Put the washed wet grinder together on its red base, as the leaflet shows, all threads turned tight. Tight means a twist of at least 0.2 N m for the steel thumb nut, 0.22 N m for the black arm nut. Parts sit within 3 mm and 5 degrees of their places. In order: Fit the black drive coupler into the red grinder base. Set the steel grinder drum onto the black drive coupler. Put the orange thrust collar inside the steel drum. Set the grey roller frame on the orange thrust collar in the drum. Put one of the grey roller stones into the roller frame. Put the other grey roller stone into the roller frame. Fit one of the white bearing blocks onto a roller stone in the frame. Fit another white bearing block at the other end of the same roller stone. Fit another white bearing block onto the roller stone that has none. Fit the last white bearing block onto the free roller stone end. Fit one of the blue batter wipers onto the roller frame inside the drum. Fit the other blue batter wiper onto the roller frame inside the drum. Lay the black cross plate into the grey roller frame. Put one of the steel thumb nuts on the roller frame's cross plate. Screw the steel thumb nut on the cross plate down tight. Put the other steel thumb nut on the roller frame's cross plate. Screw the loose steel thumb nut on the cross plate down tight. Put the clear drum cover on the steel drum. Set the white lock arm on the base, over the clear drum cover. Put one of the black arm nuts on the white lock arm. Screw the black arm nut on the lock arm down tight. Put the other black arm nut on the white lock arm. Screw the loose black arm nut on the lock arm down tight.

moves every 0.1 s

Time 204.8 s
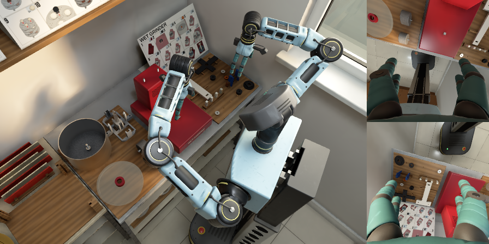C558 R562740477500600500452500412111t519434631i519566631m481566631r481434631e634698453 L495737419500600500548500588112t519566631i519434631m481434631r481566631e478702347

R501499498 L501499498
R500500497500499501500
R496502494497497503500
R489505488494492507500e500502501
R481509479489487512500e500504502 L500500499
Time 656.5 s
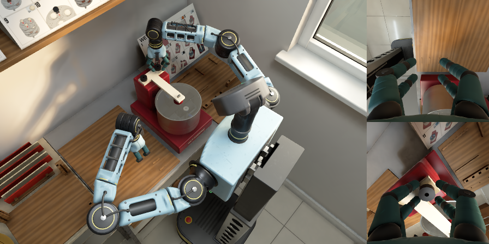C558 R467758488500600499599500514029t519477631i519522631m481522631r481477631e542709474 L451761376500600500428500569043t519530631i519471631m481471631r481529631e440717301

Rr500501500
hold
R502500500500487500500
R501500500500463500500
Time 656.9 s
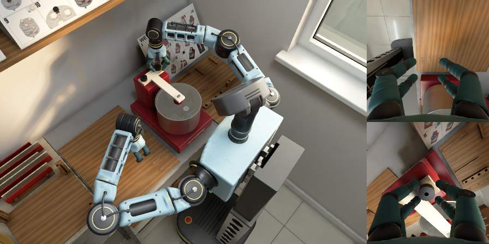C558 R467758488500600500598500521029t519477631i519522631m481522631r481478631e542709474 L451761376500600500428500569043t519530631i519471631m481471631r481529631e440717301

R501500499500441500500
R501499499500429501500e498503500
R502499499500425501500
R502499500500425501500
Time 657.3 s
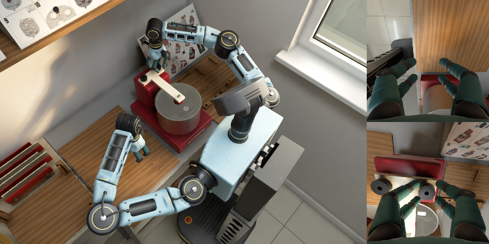C558 R467758488500600499561500579029t519477631i519522631m481522631r481478631e542710474 L451761376500600500428500569043t519530631i519471631m481471631r481529631e440717301

R502500500500424500500e498503499
R501500500500425500500
R501500499500424500500
R501499499500425501500
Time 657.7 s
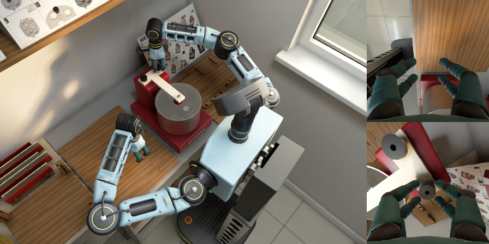C558 R467758488500600500465500594029t519477631i519522631m481522631r481478631e542711474 L451761376500600500428500569043t519530631i519471631m481471631r481529631e440717301

R502499500500424501500e499504501
R502499500500425500500
R502500500500424500500
R501500499500424500500e497501498
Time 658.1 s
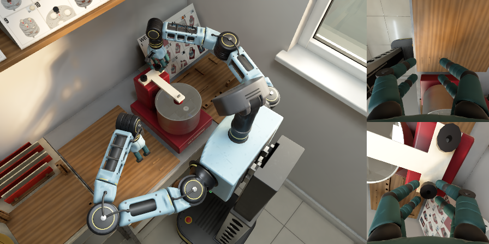C558 R467758488500600500405500532029t519477631i519522631m481522631r481478631e542713475 L451761376500600500428500569043t519530631i519471631m481471631r481529631e440716301

R501500499500424500500
R501499499500425500500
R502499499500425500500
R502500499500425500500e498502499
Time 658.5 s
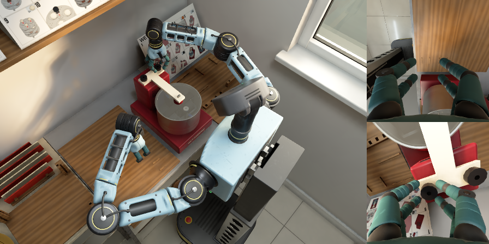C558 R467758488500600499416500446029t519477631i519522631m481522631r481478631e542714475 L451761376500600500428500569043t519530631i519471631m481471631r481529631e440717301

R501500500500424501500
R501500500500424500500
R501499500500424500500t500502500i500498500m500498500r500503500
R502499499500425500500t500506499i500491498m500492498r500509498e498502499
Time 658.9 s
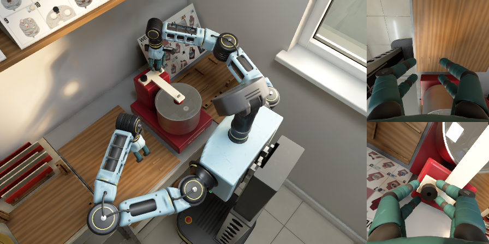C558 R467758488500600499490499401027t519478631i519521631m481521631r481479631e542715475 L451761376500600500428500569043t519530631i519471631m481471631r481529631e440717301

R502500499500425501500t500505500i500495500m500495500r500505500
R502499499501425501500t500505500i500495500m500496500r500505500
R502500500501424501500t500504501i500497501m500502501r500504501e498500500
R502499500501424500500t500501500i500499500m500499500r500501500
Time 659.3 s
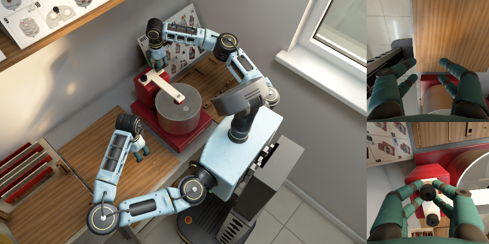C558 R467758488500600500571500430014t519485631i519515631m481518631r481484632e542715475 L451761376500600500428500569043t519530631i519471631m481471631r481529631e440717301

R502499500500451500500t500503498i500494498m500494498r500506497
R502499499500498500500t500507496i500488495m500486495r500514494
R502500499500541500500t500510495i500483492m500482492r500520491
R502499499500565500500i500487494m500484493e498497498
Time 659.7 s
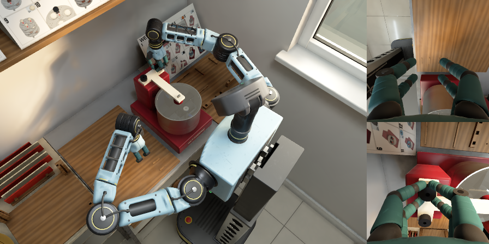C558 R467758488500600500572500430001t519490628i519508628m481513629r481486630e542715475 L451761376500600500428500569043t519530631i519471631m481471631r481529631e440717301

R502499500500572500500t500505498i500490495
R502499500500574500500i500492496
R502499500500574500500
R502499501500574500500e498499499
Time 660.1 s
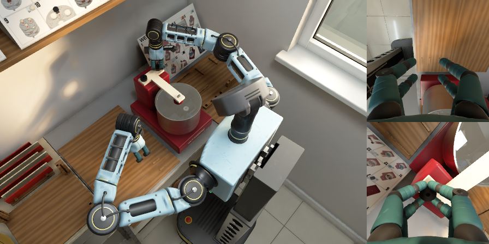C558 R467758487500600500493500400000t519491628i519507628m481513629r481487630e542715475 L451761375500600500428500569043t519530631i519471631m481471631r481529631e440717301

R502499501500574500500
R502498501500574500500t500503499m500485494
R502499501500574500500m500485493e498496498
R502499502500574500500
